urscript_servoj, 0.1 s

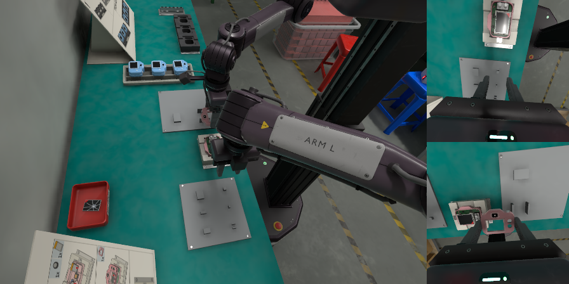R joints -2 4 -41 91 -25 -87 56, 325 21 95, 0 -1 -100, 15 -99 1, 71. L joints 11 55 -51 109 -66 -44 38, 290 230 105, 0 -1 -100, -99 -16 0, 38. Torso joints 945. Base. Camera 411 545 657, -12 -59 -80, -99 5 11
servoj([-0.0306, 0.0636, -0.7072, 1.5796, -0.4293, -1.5126, 0.9826]) # right
rq_move(91) # right
servoj([0.1912, 0.9558, -0.8911, 1.9027, -1.1450, -0.7671, 0.6574]) # left
rq_move(166) # left
set_torso([0.945])
set_base([0.000, 0.000, 0.0000])

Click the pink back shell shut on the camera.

servoj([0.0314, 0.0052, -0.8189, 1.4871, -0.3701, -1.4988, 1.0319]) # right
rq_move(116) # right
servoj([0.1286, 1.1138, -0.8583, 1.9374, -1.0413, -0.6714, 0.5704]) # left
set_base([0.000, 0.000, -0.0001])
